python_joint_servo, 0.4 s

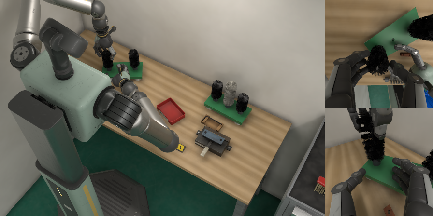R joints 22 21 -66 98 -8 -20 120, 474 179 68, 44 81 -38, 88 -48 1, 63, tips 0 -41 145, 23 40 146, 0 40 147, -23 40 147. L joints 109 41 -123 110 -66 6 -118, 496 231 153, 1 1 -100, -8 -100 -1, 54, tips 0 34 145, 23 -29 146, 0 -37 147, -23 -30 146. Torso joints 786. Base. Camera -534 -845 1696, 47 34 -81, 55 -83 -3
right.servo_j([0.388, 0.358, -1.156, 1.719, -0.144, -0.347, 2.094])
right.gripper.move(0.063)
right.move_thumb(0.000, -0.041, 0.145)
right.move_index(0.023, 0.040, 0.146)
right.move_middle(0.000, 0.040, 0.147)
right.move_ring(-0.023, 0.040, 0.147)
left.servo_j([1.900, 0.712, -2.152, 1.920, -1.152, 0.103, -2.059])
left.gripper.move(0.054)
left.move_thumb(0.000, 0.034, 0.145)
left.move_index(0.023, -0.029, 0.146)
left.move_middle(0.000, -0.037, 0.147)
left.move_ring(-0.023, -0.030, 0.146)
torso.move(0.786)
base.move(0.000, 0.000, 0.000)

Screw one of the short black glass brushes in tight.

right.servo_j([0.387, 0.356, -1.155, 1.707, -0.155, -0.342, 2.107])
right.gripper.move(0.064)
right.move_thumb(0.000, -0.042, 0.145)
right.move_middle(0.000, 0.041, 0.147)
right.move_ring(-0.023, 0.039, 0.146)
left.servo_j([1.838, 0.735, -2.062, 1.910, -1.219, 0.072, -1.209])
left.gripper.move(0.062)
left.move_thumb(0.000, 0.040, 0.145)
left.move_index(0.023, -0.038, 0.146)
left.move_middle(0.000, -0.039, 0.147)
left.move_ring(-0.023, -0.038, 0.146)
